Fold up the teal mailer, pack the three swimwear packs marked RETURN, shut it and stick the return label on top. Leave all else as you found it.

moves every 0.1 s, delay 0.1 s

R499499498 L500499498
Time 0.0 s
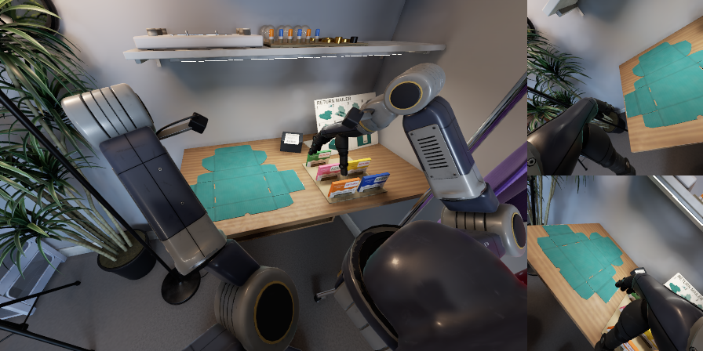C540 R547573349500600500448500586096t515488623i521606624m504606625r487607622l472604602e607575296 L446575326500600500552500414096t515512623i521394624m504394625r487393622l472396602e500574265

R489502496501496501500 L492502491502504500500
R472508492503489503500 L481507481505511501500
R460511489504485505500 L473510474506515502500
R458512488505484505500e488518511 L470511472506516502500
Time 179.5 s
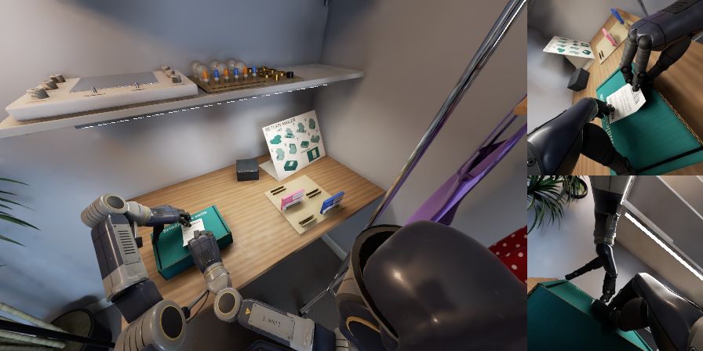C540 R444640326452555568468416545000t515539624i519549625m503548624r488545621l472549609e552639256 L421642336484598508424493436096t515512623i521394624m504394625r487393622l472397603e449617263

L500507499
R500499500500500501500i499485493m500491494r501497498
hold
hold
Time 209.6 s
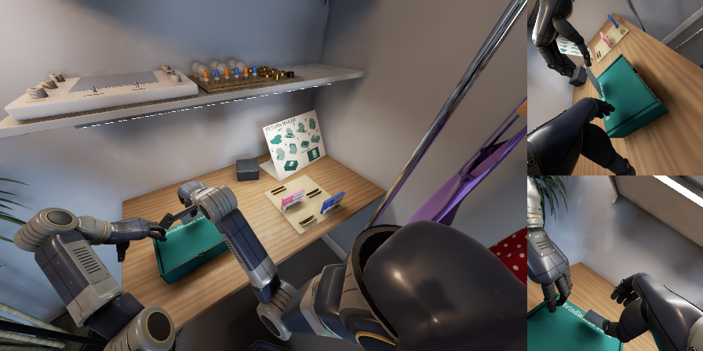C540 R439615341467592520442463573039t515519624i521573625m504573625r487573621l472575609e513633277 L407635318485599506424492436096t515512623i521394624m504394625r487393622l472396603e444619260

hold
hold
hold
hold
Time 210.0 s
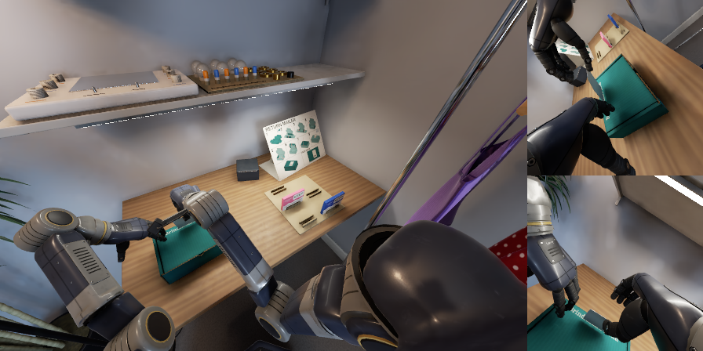C540 R436615339467592520442463573039t515519624i521573625m504573625r487573621l472575609e513633276 L407636318485599506424492436096t515512623i521394624m504394625r487393622l472396603e444619260

hold
hold
hold
Rt499500500
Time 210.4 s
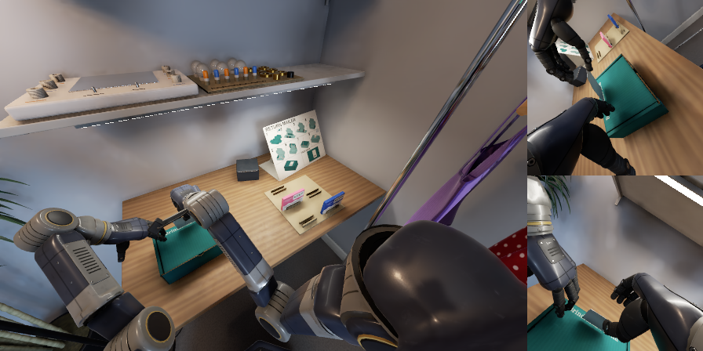C540 R436615339467592520442463573039t515519624i521573625m504573625r487573621l472575609e513633276 L407636318485599506424492436096t515512623i521394624m504394625r487393622l472396603e444619260

hold
R502503499
R502509499
R504512496503500502500
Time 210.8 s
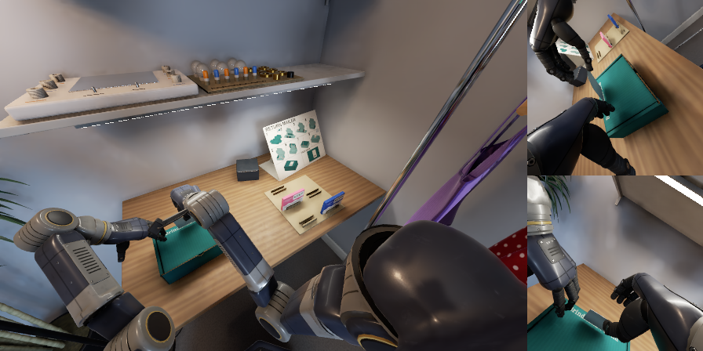C540 R436616339467592520442463573039t514519624i521573625m504573625r487573621l472575609e513633276 L407636318485599506424492436096t515512623i521394624m504394625r487393622l472396603e444619260

R508512489508501506500
R511512484513501509500t501500500
R513512483515500510500
R512514483515500510500
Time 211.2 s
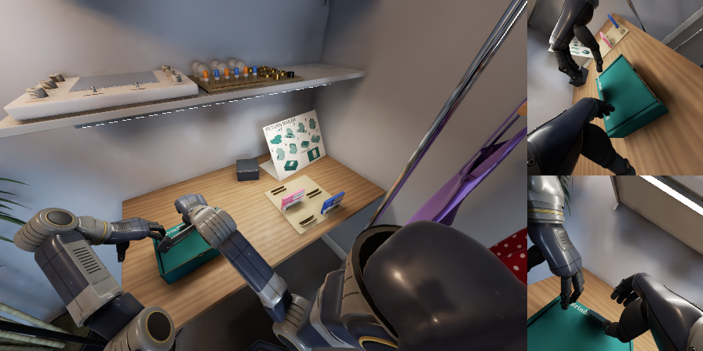C540 R438620336462588528445454570039t514519624i521573625m504573625r487573621l472575609e526638269 L407636318485599506424492436096t515512623i521394624m504394625r487393622l472396603e444619260

R511516485514500509500
R509517487513500509500
R508517488512500509500
R507516489512500508500 L503499501
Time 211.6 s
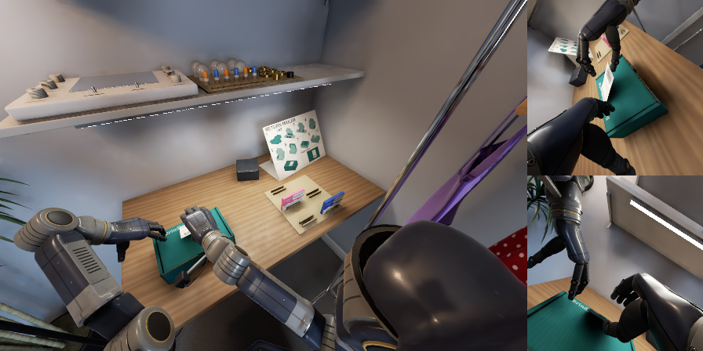C540 R443626330450574546453433558039t515519624i521573625m504573625r487573621l472575609e547640260 L407635318485599506424492436096t515512623i521394624m504394625r487393622l472396603e443619260

R505514491511500507500 L512499507
R504514493509500506500 L520500512
R503511494507500505500 L525500515
R502505496504499504500 L530500518
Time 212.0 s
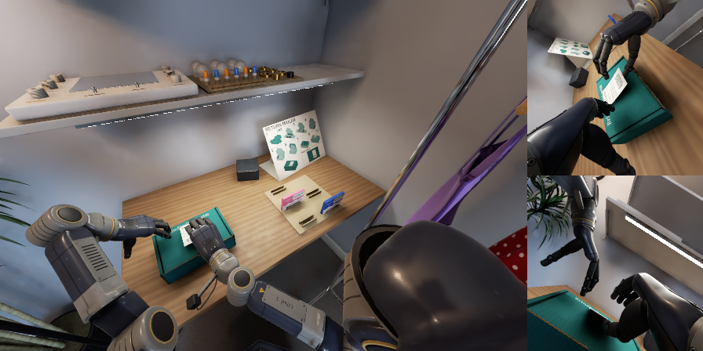C540 R445633326442558558462418544039t515519624i521573625m504573625r487573621l472575609e557638257 L412635321485599506424492436096t515512623i521394624m504394625r487393622l472396603e446619260

L531502519e517498503
R501499500501500500500 L523509514
L514516507
L506521501
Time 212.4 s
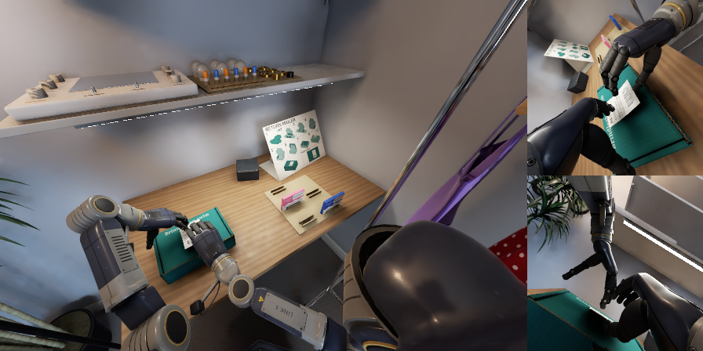C540 R445635325440554559464416540039t515519624i521573625m504573625r487573621l472575609e558638256 L423637329485599506424492436096t515512623i521394624m504394625r487393622l472396603e452619260

L502519499
L500513497m500499500
L500511498
hold
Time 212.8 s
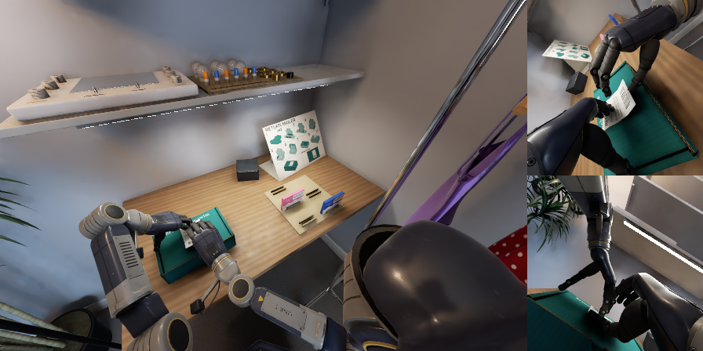C540 R445635326440554560464416540039t515518625i521573625m504573625r487573621l472575609e558638257 L425642330486599509424495436096t515512623i521394624m503394624r487393622l472396603e453622259

hold
Li500501500
Lm501498502
hold
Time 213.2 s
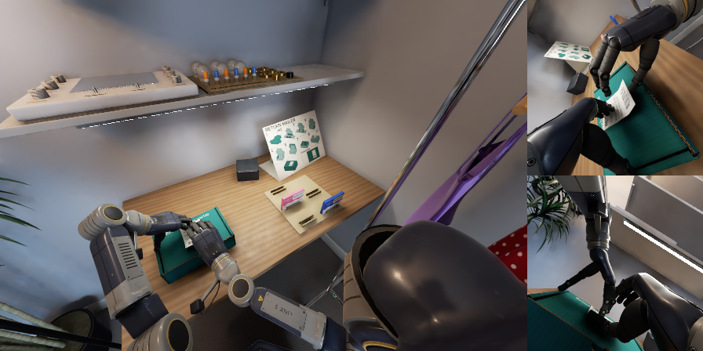C540 R445635326440554560464416540039t515518625i521573625m504573625r487573621l472575609e558638257 L425643330487599510424496436096t515512623i521394624m504395624r487393622l472396603e452622258

R502500497 Lm501497502
R503501496 Li500501501
R503500495 Lm500496501
R504501495t500502500
